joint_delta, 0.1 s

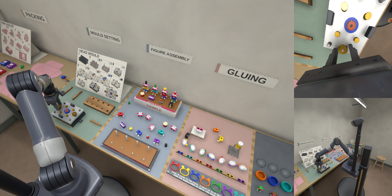R joints -53 52 70 0 59 110, 381 433 870, 0 -1 -100, -83 -56 1, 38. Torso joints 491. Base. Camera 14 -414 1736, 60 30 -74, 45 -89 0

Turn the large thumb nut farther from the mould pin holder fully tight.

R501495499500506500500 B500500500
